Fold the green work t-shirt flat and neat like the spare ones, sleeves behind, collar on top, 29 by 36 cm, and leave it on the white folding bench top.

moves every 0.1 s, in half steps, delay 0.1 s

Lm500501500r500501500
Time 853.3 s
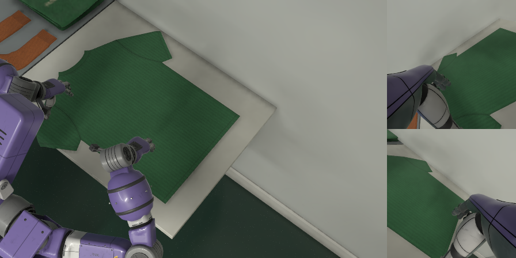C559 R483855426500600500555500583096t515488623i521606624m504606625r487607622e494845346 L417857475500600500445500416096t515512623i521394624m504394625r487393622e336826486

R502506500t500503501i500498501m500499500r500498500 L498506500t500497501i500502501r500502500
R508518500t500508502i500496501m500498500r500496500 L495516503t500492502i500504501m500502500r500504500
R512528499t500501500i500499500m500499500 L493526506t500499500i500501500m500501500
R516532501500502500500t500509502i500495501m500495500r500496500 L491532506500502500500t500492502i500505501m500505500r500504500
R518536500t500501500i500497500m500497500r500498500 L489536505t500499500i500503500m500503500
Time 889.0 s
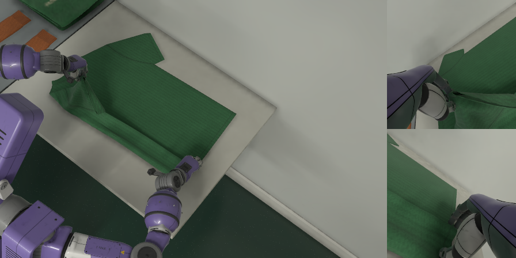C559 R532919449515597521558474577047t515515624i521577625m504577625r487578622e495866347 L427883521498600497445496417000t514451620i522442626m505448623r488448622e339839490

L534536554498500500500
L531540550
Rt499499501 L529544549500500500500
L527550547498500500500
Rt500500501 L526554543e548524494
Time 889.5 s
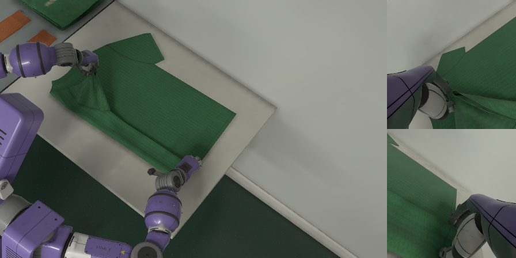C559 R532919449515597521558474577047t515515624i521577625m504577625r487578622e495866347 L435893534497600495445494417000t514451620i522442626m505448623r488448622e351845491

L523558540498500502500
L520556537
Rt500499500 L517558531498500500500
L514562528498500500500
L513562524
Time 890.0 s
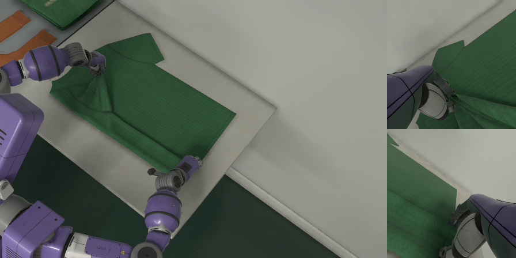C559 R532919449515597521558474577046t515516625i521577625m504577625r487578622e495866347 L440908543495600492445491417000t514451620i522442626m505448623r488448622e364853488

L510556518498500502500
L505534511
Rt500499499 L501516504
hold
L500500500
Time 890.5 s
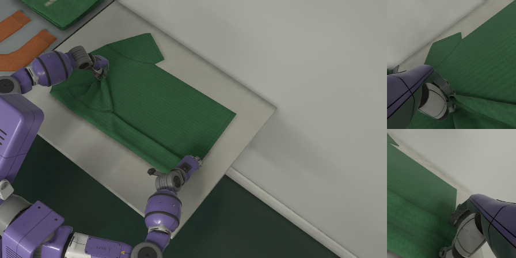C559 R532919449515597521558474577046t515516624i521577625m504577625r487578622e495866347 L442917546494599491445489417000t514451620i522442626m505448623r488448622e372861485

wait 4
Rt499500501
hold
L496504501
L494506501498500500500
Rt500499500 L490510502
L492510500497500503500
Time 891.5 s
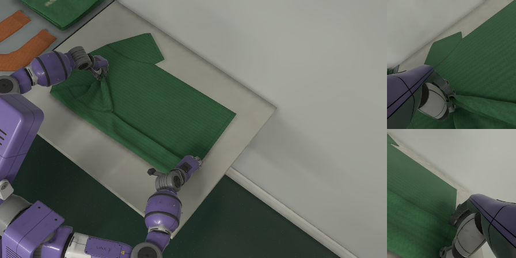C559 R532919449515597521558474577046t515516625i521577625m504577625r487578622e495866347 L441918547494599491445489417000t514451620i522442626m505448623r488448622e371861485

L490510502
L494508501
L497506505t503488495i498515495m500502499r500499500
L502504508502500498500t502502501i498506498m500497501r500495500
L506500507505500497500t501513504i499500500m500493502r500492500
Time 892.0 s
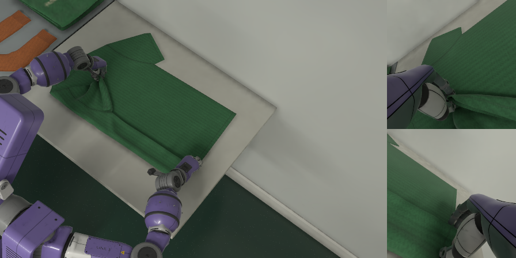C559 R532919449515597521558474577046t515516625i521577625m504577625r487578622e495866347 L439920547493599489445487417000t514452621i522442626m505448623r488448622e371862485

L506500507507500496500t501513503m500495501r500494500
L506500507507500494500t501516503i500495500m500493501r500494500
L506500507509500494500t500506501i500498500m500498500r500498500
L506500511511500494500t500506500i500494500m500494500r500494500
L507498513510500492500t500501500i500498500m500498500r500498500
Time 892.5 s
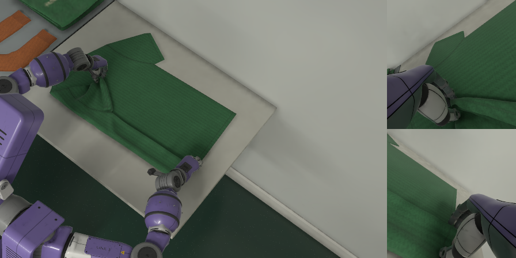C559 R532919449515597521558474577046t515516625i521577625m504577625r487578622e495866347 L441920549496600495445494417014t515469625i521439626m504439625r488439622e369863486

L509498514510500492500t500505500i500494500m500494500r500494500
L512498516512500491500t500502500i500498500m500498500r500498500
L514498519512500491500t500506500i500494500m500494500r500494500
L512496520513500493500t500504500
Rt500499499 L509496514
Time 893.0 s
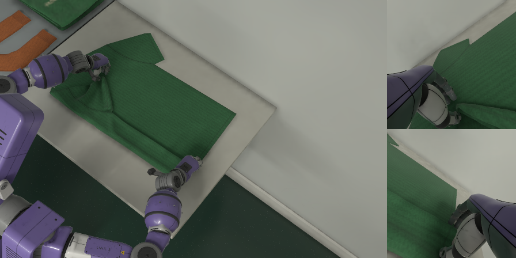C559 R532919449515597521558474577046t515516625i521577625m504577625r487578622e495866347 L443919553503600505445506417025t515473625i521433626m504433625r488433622e368864486

L505498505503500497500
hold
hold
R500494500500492500500 L498490500
R500490500500486500500t500499501 L498482500498500502500i500501500m500501500r500501500
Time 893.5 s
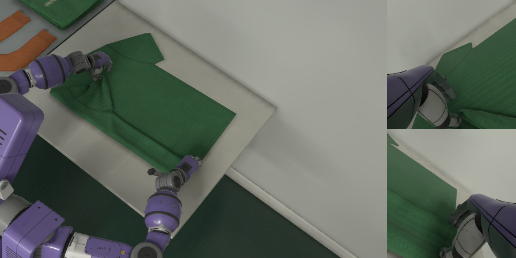C559 R532919449515597521558474577047t515516624i521577625m504577625r487578622e495866347 L445919555506599509445510417031t515476625i521430626m504430625r488429622e369864486

R507488503 L496474499
R514492507t500501501 L495472497497500503500t500499500e496478501
R521494514t500501500 L491470496e489474506
R525498519 L492470492496500501500i500501500
R523500522 L487472486495500503500
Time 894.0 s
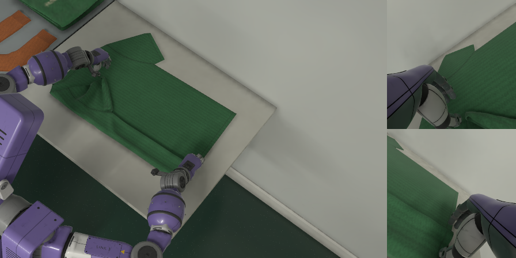C559 R534917450514597521553474581047t515515625i521577625m504577625r487578622e496865348 L443913555504600507445508417030t515475625i521431626m504431625r488430622e367860487

R520502524 L484470483m500501500r500501500
R519502522 L481476480497500503500
R517504523 L477476478497500503500t500499500i500501500m499500500
R515504521 L476482475495500503500m500501500
R512504520 L476484473t500499500m499500500
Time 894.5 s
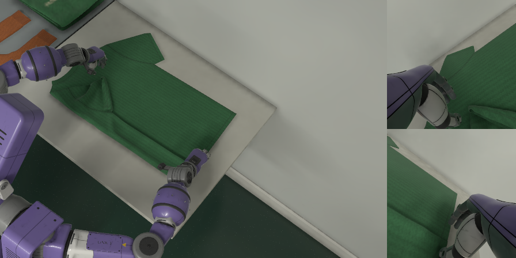C559 R539918456514597521553475581047t515516624i521577625m504577625r487578622e496866356 L439906550502600504445504417028t515475625i521432626m504432625r488431622e360855489

R509504514 L475490471496500501500m500501500
R506506509 L475492471495500503500
R503506505 L478494472
R503506503 L483496477e476486503
L489500486498500500500
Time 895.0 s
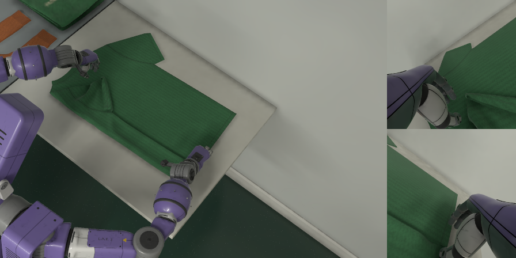C559 R541919459514597521553474581047t515516624i521577625m504577625r487578622e496867360 L433903543500600501445501417027t515474625i521432626m504432625r488431622e350852491

hold
hold
R500502500
hold
R500500500t500501500i500499500m500499500r500498500 L497500503
R500492500498500500500r500499500 L488502509
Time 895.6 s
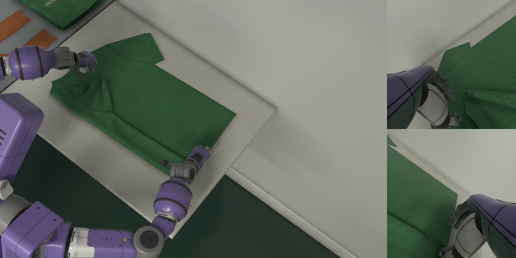C559 R542919460514597521554474581047t515516624i521577625m504577625r487578622e496867360 L432903541500600500445500417027t515474625i521432626m504433625r488431622e348850492

R497482503497500503500r500498500 L479502517
R493474506495500503500t500505500i500497500m500498500r500494500 L470504523
R487470507495500503500t500503500i500498500r500499500 L465504526
R479470509493500504500t500504500i500497500r500496500 L459506529
R470470513493500506500t500507499i500495499m500497499r500496500 L456506532
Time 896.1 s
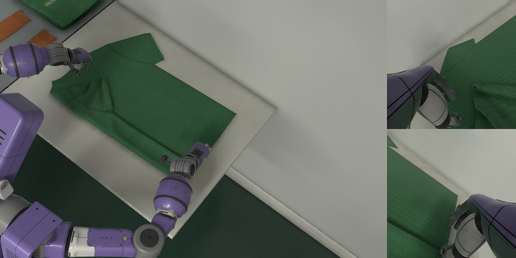C559 R540914460512598518554479581040t515519624i521574625m504575625r487574622e497865361 L425904546500600500445500417027t515474625i521432626m504433625r488431622e344851492

R459474519493498506500t500501500i500499500m500499500r500498500e501482512 L452508535
R450476523493500506500t500505500i500497500m500497500r500501500e502478518 L451506537
R438480526491500506500t500499500i500501500m500500501e501484522 L451506537e478500501
R428484528491500506500t500505499i500497499m500499499r500499500 L450508535
R417490534491500506500t500499500i500499500m500498500r500499500 L451504537
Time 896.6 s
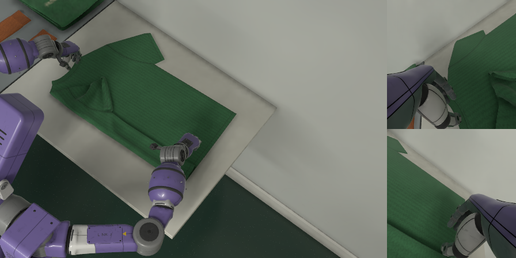C559 R527908465507599511555487583033t515524624i521571625m504573626r487572622e497861365 L413905555500600500445500417027t515474625i521432626m504433625r488431622e338853492

R412496536491500506500t500500501i500498501m500497500r500498500 L450508535
R404498539491500506500t500501500i500500501m500499500 L452506535
R400500540493500504500t500508498i500496499m500498499r500498500 L456508532
R402504540493500504500t500501500i500498500m500499500 L459506529
R406508537493498506500t500503499i500496499m500498500 L463504527
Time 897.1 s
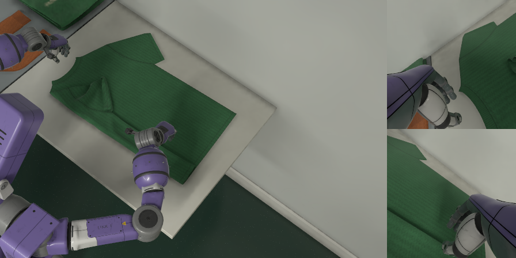C559 R503907474503600504555495583024t515529623i521567625m504570625r488569622e496861375 L401907564500600500445500417027t515474625i521432626m504433625r488431622e333855492

R412510536493498506500t500497501i500500501r500499500 L468504523
R426510528t500501500i500499500m500499500e487496546 L474504520
R457506518t500505499i500497499m500499500 L486502511
Rt500498501i500501500
L500498500
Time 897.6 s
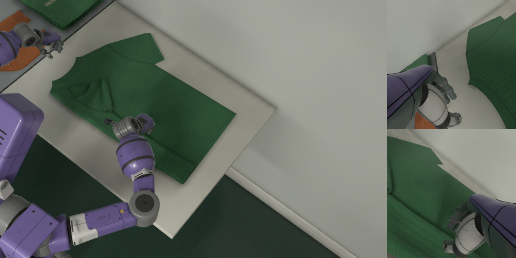C559 R486909481500600500555500584020t515531623i521564625m504568625r488568622e493860387 L394908568500600500445500417027t515474625i521432626m504433625r488431622e331857492

Rt500496501
hold
B504497500
B511492500
B520486500
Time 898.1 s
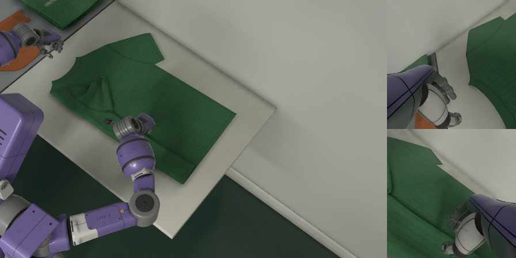C559 R486909481500600500555500584026t515526624i521567625m504567625r488568622e493860387 L395908568500600500445500416027t515474625i521432626m504433625r488431622e332857492

B528481500
B534476500
B540472500
B545468500
B549466500
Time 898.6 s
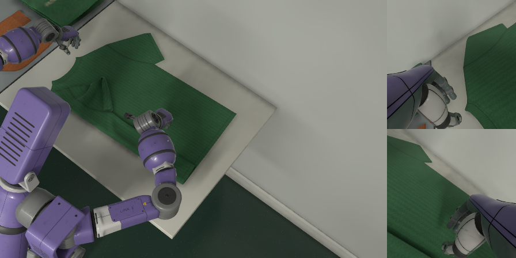C559 R505909488500600500555500584026t515526624i521567625m504567625r488568622e510860393 L414908576500600500445500417027t515474625i521432626m504433625r488431622e348857499

B552463500
B554462500
B556461500
B556461500
B554462500
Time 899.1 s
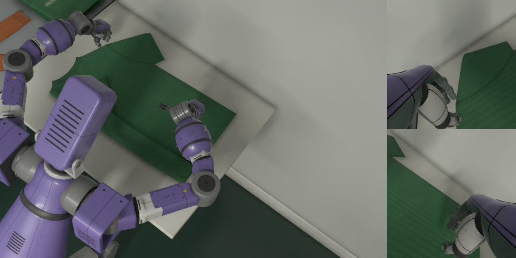C559 R536909501500600500555500584026t515526624i521567625m504567625r488568622e540860405 L445908588500600500445500417027t515474625i521432626m504433625r488431622e378857511

B550464500
B547466500
B543470500
B537474500
B530479500
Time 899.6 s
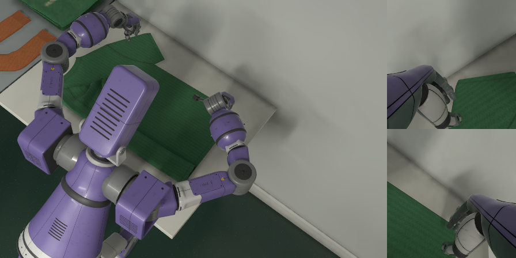C559 R565909512500600500555500584026t515526624i521567625m504567625r488568622e569860417 L473908599500600500445500417027t515474625i521432626m504433625r488431622e408857522

B523484500
B516489500
B508495500
hold
hold
